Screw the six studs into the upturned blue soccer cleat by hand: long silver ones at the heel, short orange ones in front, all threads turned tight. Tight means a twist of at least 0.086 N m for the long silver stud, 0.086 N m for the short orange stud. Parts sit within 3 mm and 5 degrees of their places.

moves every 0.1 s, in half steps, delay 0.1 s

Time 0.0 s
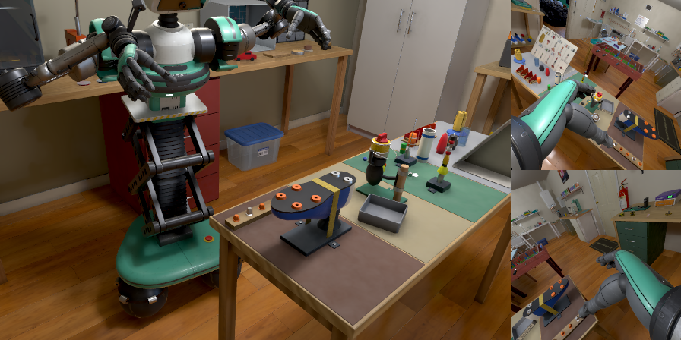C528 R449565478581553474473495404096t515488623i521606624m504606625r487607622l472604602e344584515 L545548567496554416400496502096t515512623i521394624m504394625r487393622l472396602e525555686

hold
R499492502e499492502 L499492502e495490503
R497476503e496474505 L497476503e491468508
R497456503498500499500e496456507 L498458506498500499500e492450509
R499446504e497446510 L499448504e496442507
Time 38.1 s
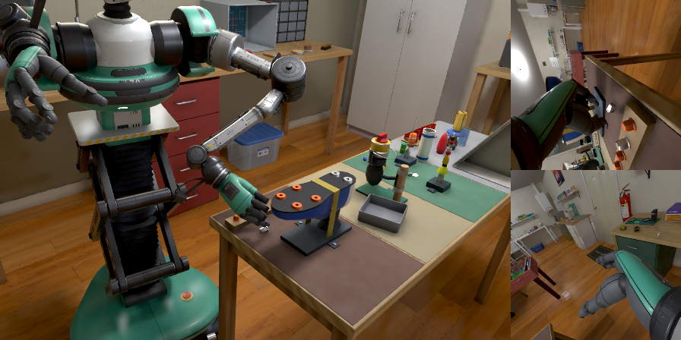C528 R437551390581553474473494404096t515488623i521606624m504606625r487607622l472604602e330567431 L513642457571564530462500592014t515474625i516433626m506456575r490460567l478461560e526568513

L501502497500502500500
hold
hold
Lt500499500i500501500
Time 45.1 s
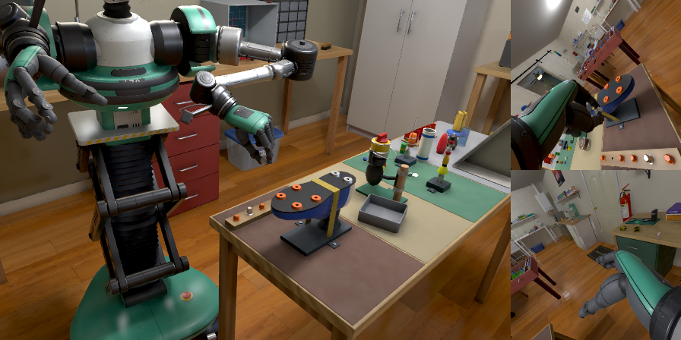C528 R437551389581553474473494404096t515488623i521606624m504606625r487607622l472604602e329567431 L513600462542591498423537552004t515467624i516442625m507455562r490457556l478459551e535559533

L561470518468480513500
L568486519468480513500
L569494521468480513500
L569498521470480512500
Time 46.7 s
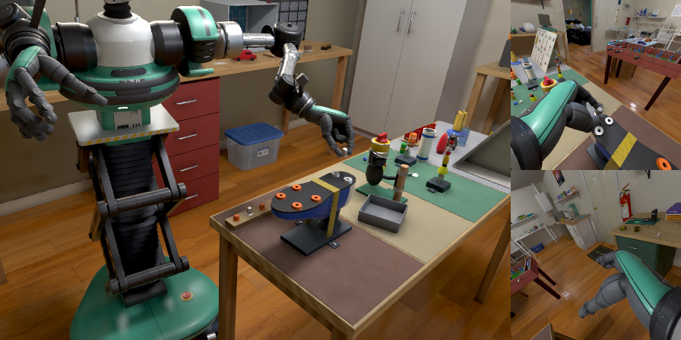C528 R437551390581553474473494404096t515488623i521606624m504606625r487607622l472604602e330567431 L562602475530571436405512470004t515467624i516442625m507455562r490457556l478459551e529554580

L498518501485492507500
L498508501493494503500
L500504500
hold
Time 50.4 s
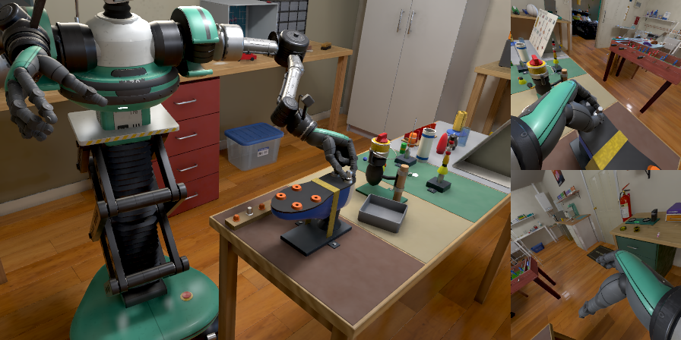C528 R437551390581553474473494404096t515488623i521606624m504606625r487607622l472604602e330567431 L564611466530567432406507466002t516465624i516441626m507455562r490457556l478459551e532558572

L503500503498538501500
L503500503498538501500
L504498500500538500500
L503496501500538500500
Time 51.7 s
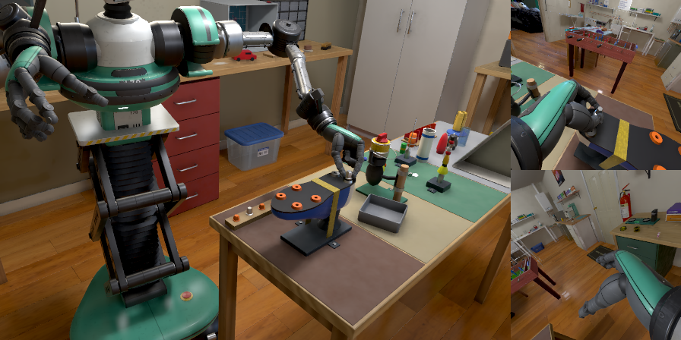C528 R437551389581553474473494404096t515488623i521606624m504606625r487607622l472604602e330567431 L565611466494567426401507514003t515465624i516440626m507455562r490457556l478459551e527553584

L498480501t500501500i500499500
L498474501t501502500i500498500
L500470500501498502500t501503500
L500478500504492505500t500506500i499494499m500500502r500501502l500501502
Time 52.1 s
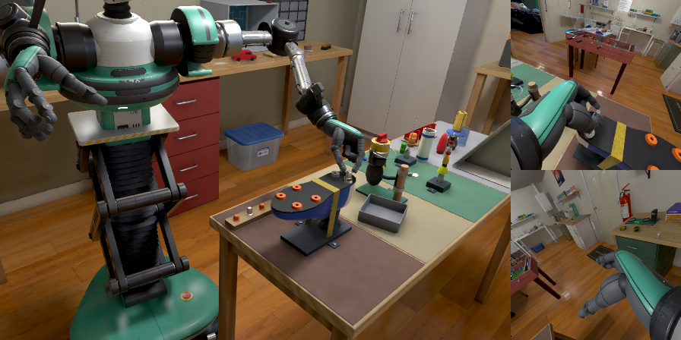C528 R437551390581553474473494404096t515488623i521606624m504606625r487607622l472604602e330567431 L565606466494567426401507514006t515467624i516438626m507455562r490457556l478459551e526552585

L500490500508484507500t500507500i500493499m500503504r500503503l500501504
L499498498509476509500m500500506r500502506l500501503
L498498496512470512500t500504500i500497500m500502505r500501504l501501505
L498496496513468514500m499500506l501501504
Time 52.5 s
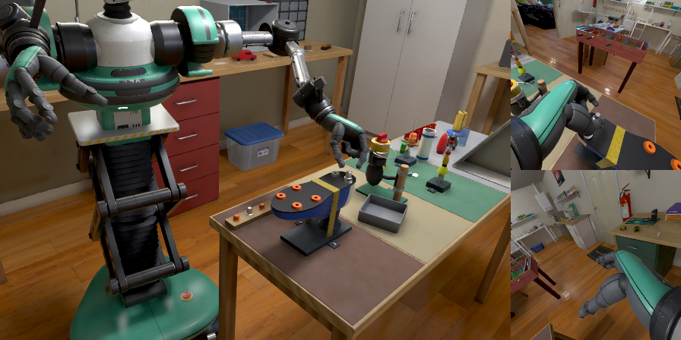C528 R437551390581553474473494404096t515488623i521606624m504606625r487607622l472604602e330567431 L565605466500570429400502501015t515474624i515432625m507456567r490460560l478460555e527552583

L498496496515468513500m499500506r500500502l501501504
L498496496515468513500r500500502l500500502
L498498496515468513500m500500502r500500502
L498496496515466513500m500500501r500500502l500500501
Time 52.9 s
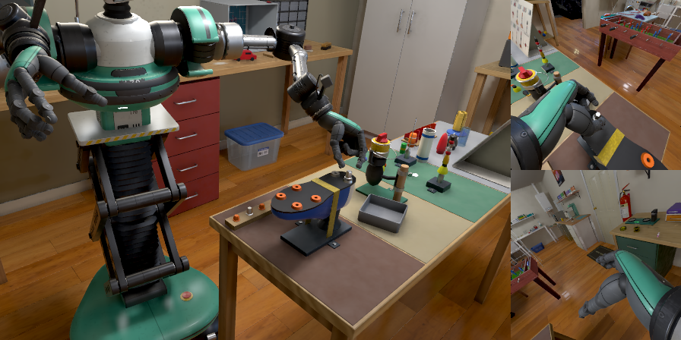C528 R437551390581553474473494404096t515488623i521606624m504606625r487607622l472604602e330567431 L565604466509578439404492475016t515475624i515431625m506457573r490459563l478461559e532555574

L500496496513466514500r500500502
L500496496513468514500r500500502
L501496497515468513500
L501496497515468513500e511502444
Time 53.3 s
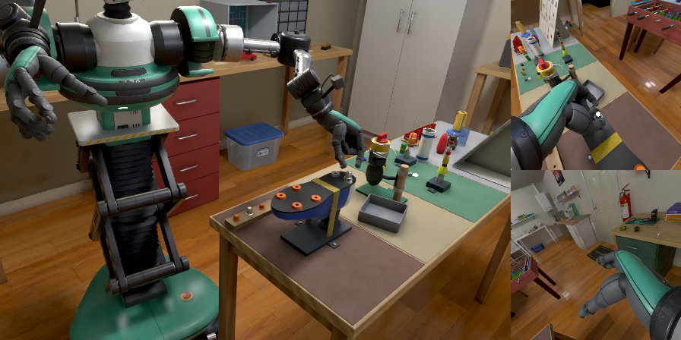C528 R437551390581553474473494404096t515488623i521606624m504606625r487607622l472604602e330567431 L565604466514585449413486452016t515475624i515431625m506457574r490460566l478461560e535558563

L500498496515468513500
L500496496514468511500
L498498496515468513500
L501496497513466514500
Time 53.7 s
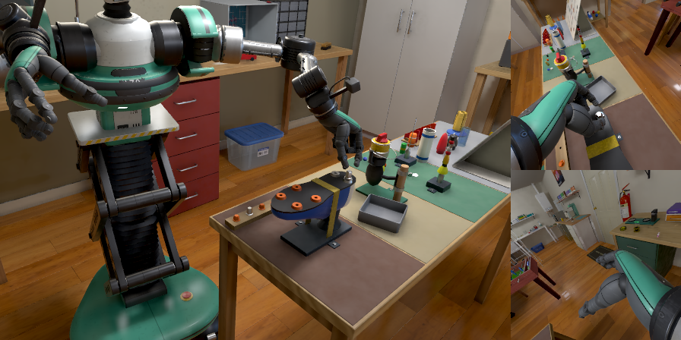C528 R437551390581553474473494404096t515488623i521606624m504606625r487607622l472604602e330567431 L565603466516591462428484432016t515475624i515431625m506457574r490460566l478461560e536559551

L501496497513468514500
L501496497512468512500
L500496496515468513500
L500498496515468513500e495488443
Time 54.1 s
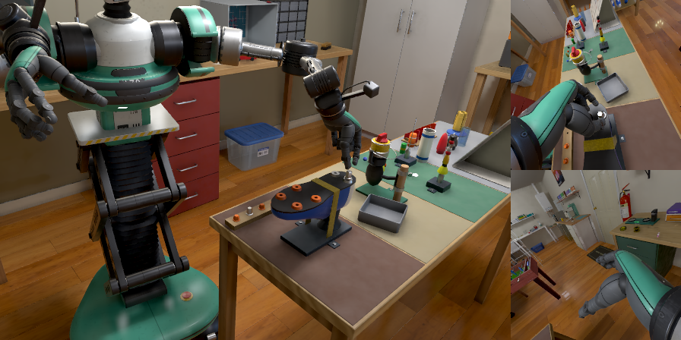C528 R437551390581553474473494404096t515488623i521606624m504606625r487607622l472604602e330567431 L565603465515595472446485418016t515475624i515431625m506457574r490460566l478461560e536559542

L500498496515468513500e494464445
L503498496513468514500e492450451
L503496497512468512500e489452448
L504496498512468512500e485458445
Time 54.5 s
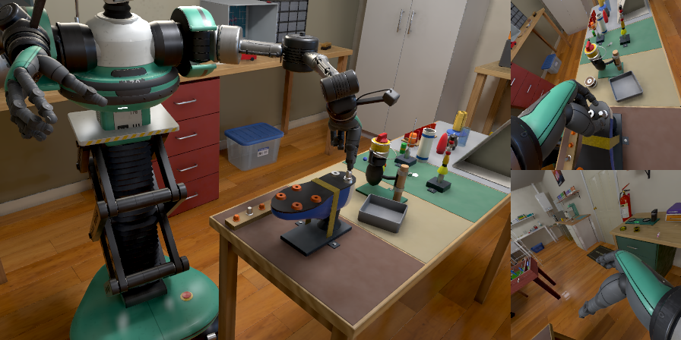C528 R437551389581553474473494404096t515488623i521606624m504606625r487607622l472604602e330568431 L565603465509599487470490405016t515475624i515431625m506457574r490460566l478461560e534551528

L502496499513468514500e481462445
L504496498512470512500e477464442
L501498497511472510500e475470446
L501498497509478509500e476480454
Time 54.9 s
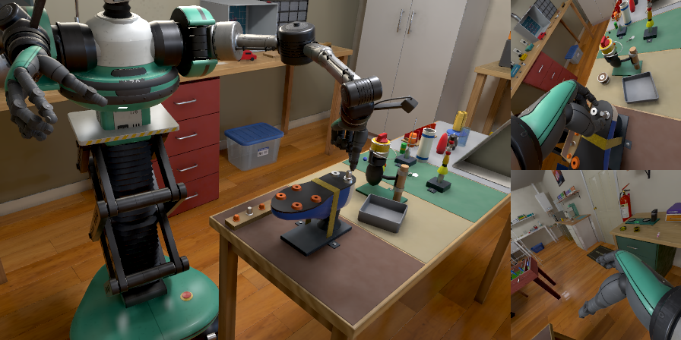C528 R437551390581553474473494404096t515488623i521606624m504606625r487607622l472604602e330567431 L565602465503600497493497400016t515475624i515431625m506457574r490460566l478461560e530544517

L502498499507484506500
L503498501503492503500e490494483
hold
hold
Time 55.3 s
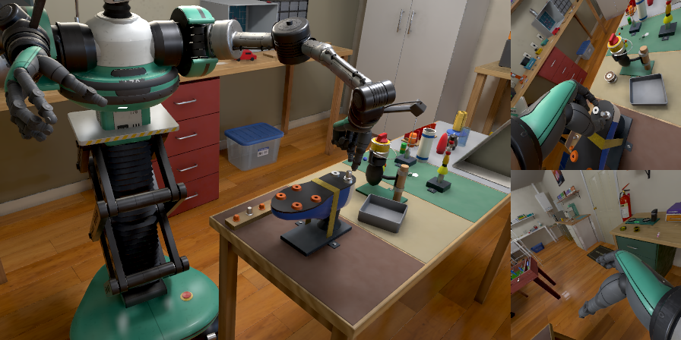C528 R437551390581553474473494404096t515488623i521606624m504606625r487607622l472604602e329567431 L565602465500600500500500400016t515475624i515431625m506457574r490460566l478461560e527543512

hold
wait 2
Lt500504502i500494502m500500505
Lt500515502i500483502m499496521
Lt500527501i503475501m498475543
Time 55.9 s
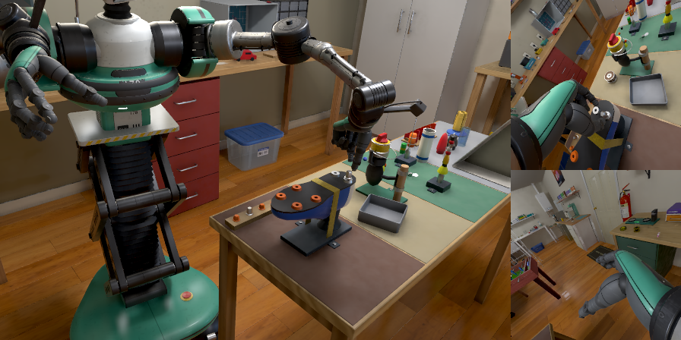C528 R437551390581553474473494404096t515488623i521606624m504606625r487607622l472604602e330568431 L565602465500600500500500400018t515476624i515430626m506457575r490460566l478461560e527542512

Lt500531498i506474498m498451544
Lt500524497i506480497m500442529
Li506488497m502462509
Lm502480501
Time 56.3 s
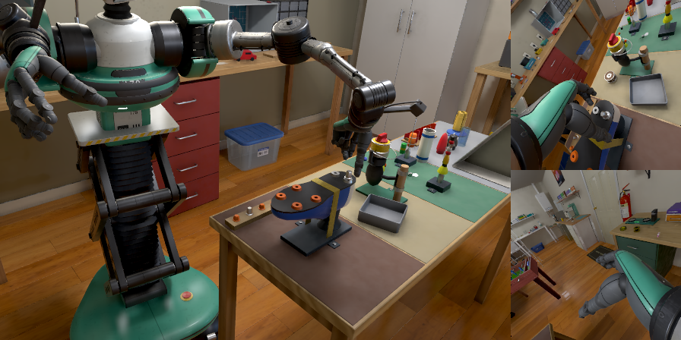C528 R437551390581553474473494404096t515488623i521606624m504606625r487607622l472604602e330568431 L565602465500600500500500400086t515508624i520400626m504414625r490460566l478461560e527543512

hold
Lt500498501i500506501m500504500
L497498499t500492502i500513502m500511500
L496498500t500489501i500516501m500511499
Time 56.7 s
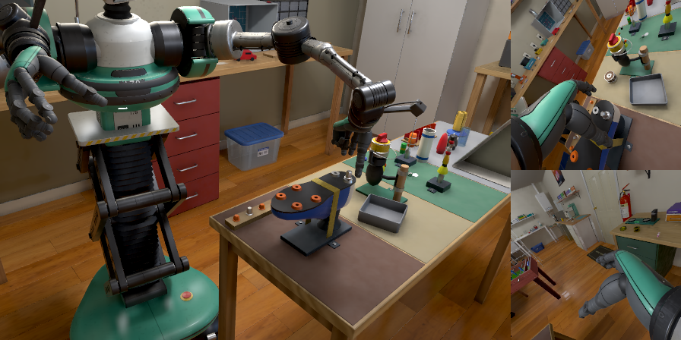C528 R437551390581553474473494404096t515488623i521606624m504606625r487607622l472604602e330568431 L565602465500600500500500400096t515512623i524398625m506398626r490460566l478461560e527543512

L496500500t500487501i500513500m500512500
Li500511500m500512500
L500502500i500512500m500512500
Lt500497498i500512500m500512500
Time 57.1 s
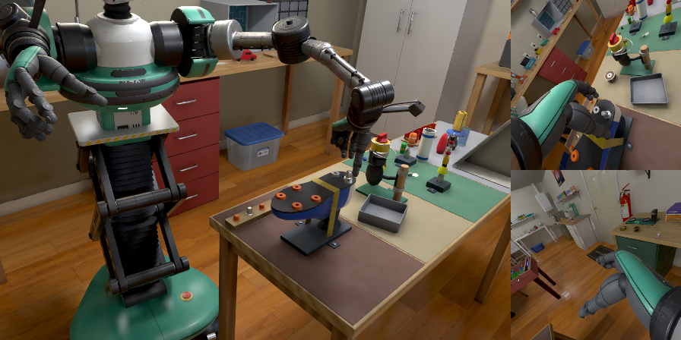C528 R437551390581553474473494404096t515488623i521606624m504606625r487607622l472604602e330568431 L565602465500600500500500400067t515497626i524415625m506414625r490460566l478461560e527542513

Lt500492499i500512500m500512500
L500500500t500490500i500512500m500512500
L500502500t500488500i500507500m500512500
Lt500488500i500506500m500505500
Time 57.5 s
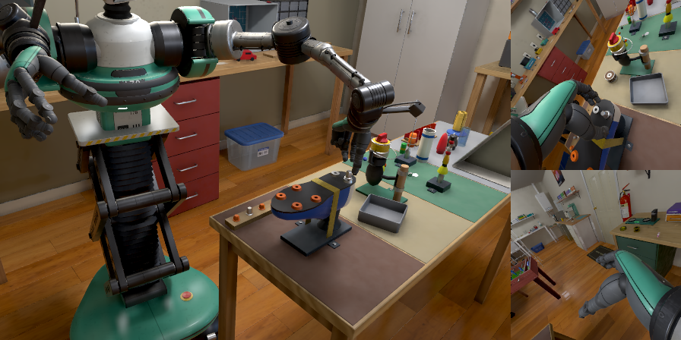C528 R437551390581553474473494404096t515488623i521606624m504606625r487607622l472604602e330568431 L565603465500600500500500400044t515489624i524431626m506428625r490460566l478461560e527543512

Lt500489500m500505500
L498500501t500489500i500503500
L498502501t500499500i500503500
Lt501495499i500504499m500504499r500500499l501500498
